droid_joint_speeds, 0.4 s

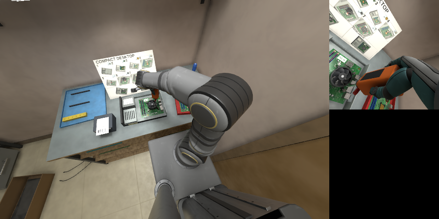R joints -40 -1 -15 125 -49 43 72, 432 76 238, -5 -18 -98, 95 -30 0, 36, tips 17 13 105, 17 62 105, 3 62 105. Torso joints 589. Base. Camera 3 140 744, 48 -14 -86, -28 -96 0

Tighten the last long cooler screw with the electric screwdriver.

[0.00, -0.01, 0.01, 0.04, -0.04, 0.01, 0.07, 0.74, 0.000, 0.000, 0.000, 0.000, 0.000, 0.000, 0.000, 0.000, 0.000, 0.000, 0.000, 0.000, 0.000]
